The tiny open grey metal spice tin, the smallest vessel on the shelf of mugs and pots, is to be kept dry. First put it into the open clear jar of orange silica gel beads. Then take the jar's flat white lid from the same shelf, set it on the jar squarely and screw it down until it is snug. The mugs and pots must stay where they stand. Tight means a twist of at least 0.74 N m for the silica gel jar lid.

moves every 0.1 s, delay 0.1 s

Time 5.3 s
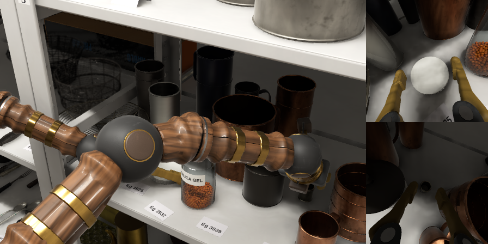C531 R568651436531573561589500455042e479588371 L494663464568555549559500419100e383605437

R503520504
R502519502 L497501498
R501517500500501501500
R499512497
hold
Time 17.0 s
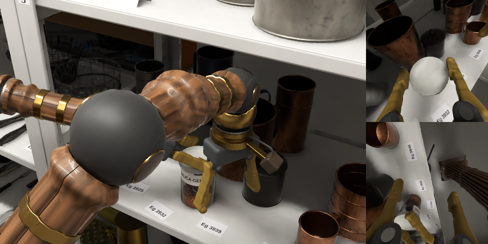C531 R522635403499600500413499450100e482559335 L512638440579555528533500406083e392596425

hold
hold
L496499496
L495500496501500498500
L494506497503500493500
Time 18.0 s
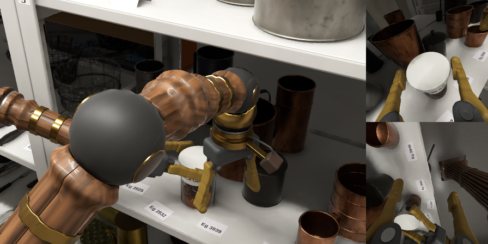C531 R522635404499600500413499450100e482559335 L511643440587537532534500406100e389600430

R494499513500475500500 L504525499507501479500
R490498522500460500500 L505524499507501481500
R488498530500449500500 L503519500505500486500
R486498534500441500500 L501512499504500491500
R486499536500438500500
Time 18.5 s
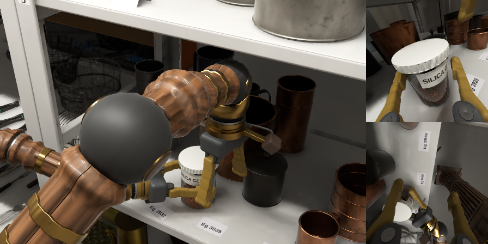C531 R519635411500600499442499418100e483562339 L513652440594512533533500406100e388624434

R485499536500436500500
R485499536501436500500
R484500535500435501500
R483502534500435501500
R481504532499435501500
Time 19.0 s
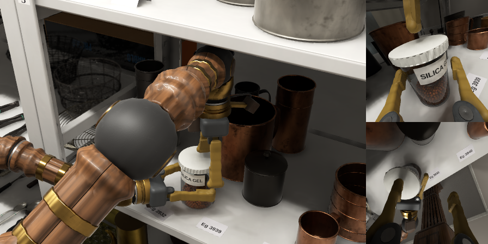C531 R514635426500600499523499403100e485570350 L514653440594509533533500406100e388628434

R481505528499441501500
R482505522499451501500
R484506513498464501500 L498498498500500500460
L499498498500500500460
R489507497498489501500 L499498497500500500460
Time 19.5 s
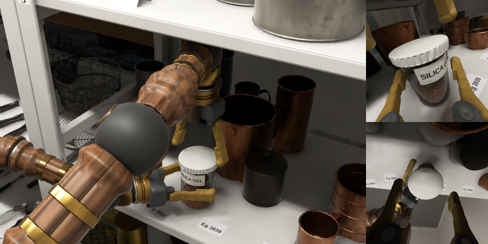C531 R510635438500600499579499438100e482577362 L514653441594509533533500406100e388628433

hold
L498498497
hold
L498498498500500499460
L498498498500500499472
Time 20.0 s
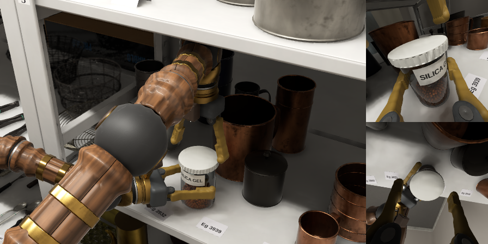C531 R510634439500600500581500442100e481578363 L514653440594509533533500406076e388628433

hold
hold
hold
hold
hold
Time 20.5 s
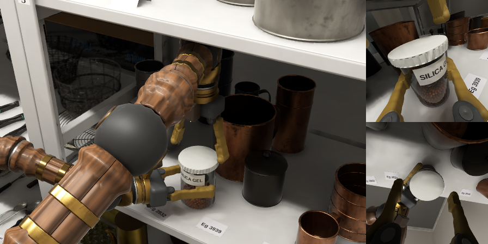C531 R510634439500600500581500442100e481578363 L514653440594509533533500406075e388628433

hold
hold
hold
hold
hold
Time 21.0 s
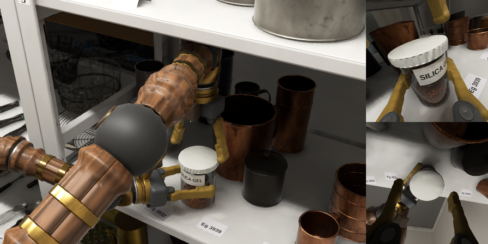C531 R510634439500600500581500442100e481578363 L514653440594509533533500406075e388628433

hold
hold
hold
hold
R490515491
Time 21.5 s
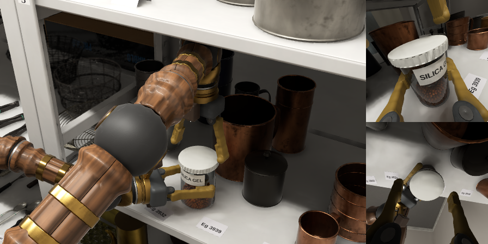C531 R510634439500600500581500442100e481578363 L514653440594509533533500406075e388628433

R490522492
R491528492
R491529492
R491524491
R491517491498498500500
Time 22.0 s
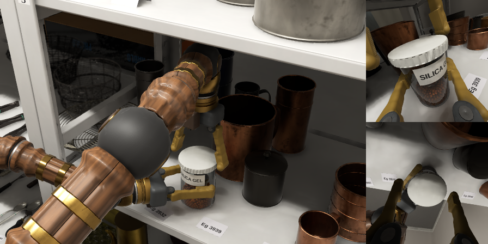C531 R510640439500600499582500442100e482580363 L514653440594509533533500406075e388628433

hold
hold
hold
R491506492498498501460
hold
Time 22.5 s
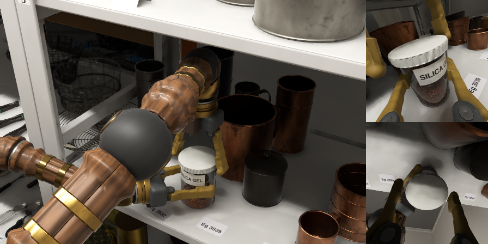C531 R510642439500600499582499442100e483580363 L514653440594509533533500406075e388628433

hold
hold
hold
hold
R491506492497500500500
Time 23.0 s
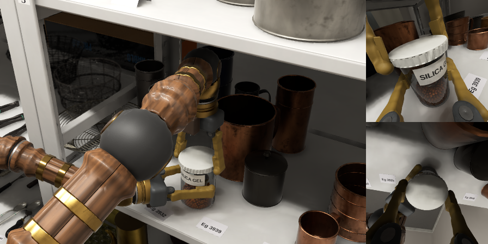C531 R510642439500600500582500442084e483580363 L514653440594509533533500406075e388628433

R491506492497511500500
R491506492497525500500
R491506491497543500500
R490507491497557500500
R490507491497565500500
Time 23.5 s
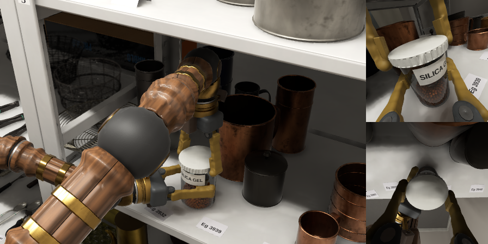C531 R510642439500600499561500421083e482580364 L514653441594509533533500406075e388628433

R490507491497569500500
R490507490497571500500e492523524
R490507490497572500500e492523525
R490507490496572500500e492525524
R490507490496572500500e492525525
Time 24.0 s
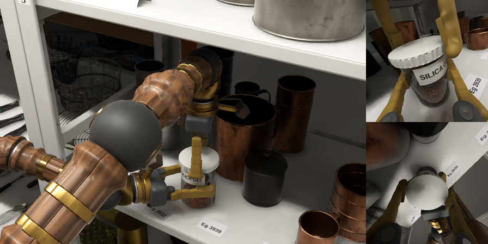C531 R510642439500600500472500404083e480578364 L514653441594509533533500406075e388628433

R490507490496572500500
R490508490496572500500
R490508490496571500500
R490508489496571500500
R490508489496572500500
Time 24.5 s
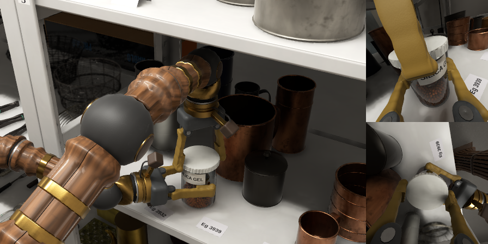C531 R510642439500600499405499469083e477576366 L514653441594510533533499406075e388628433

R490508489497572500500
R491508489497572500500
R491508489497572501500
R492508489497573501500
R492507490497573501500
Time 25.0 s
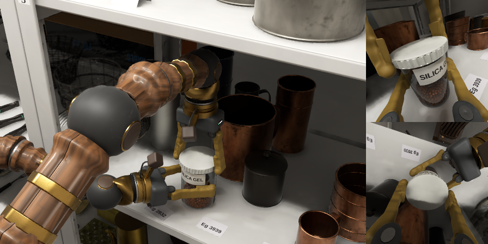C531 R510643439500600500420500560083e472574368 L514653441594510533533500406075e388628433

R492507490497573501500e500530521
R493507490497573501500e501531521
R493507489497573501500e503530520
R493507489497572501500 L497498496
R493507489497562501500
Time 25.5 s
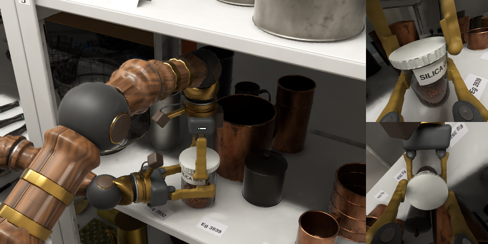C531 R510643439500600500504500600083e469574370 L514653441594510533533500406075e388628433

R493507489497549501500
R493507490497532501500
hold
R493507489498510502500
hold
